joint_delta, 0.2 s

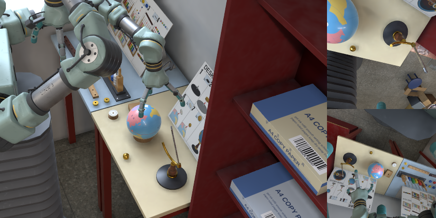R joints 128 9 -65 105 -92 132 152, 252 7 611, 0 0 -100, 0 100 0, 142, tips 0 -82 147, 71 41 147, -71 41 147. L joints 95 19 -102 80 -103 79 11, 583 30 273, 8 -23 -97, 89 -42 18, 142, tips 0 91 141, 79 -45 141, -79 -46 140. Torso joints 497. Base. Camera 164 -1197 1533, 24 67 -70, 96 -28 7

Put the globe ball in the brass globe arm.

L506529447510483546521500t500500501i500499500m499500500 B500500500
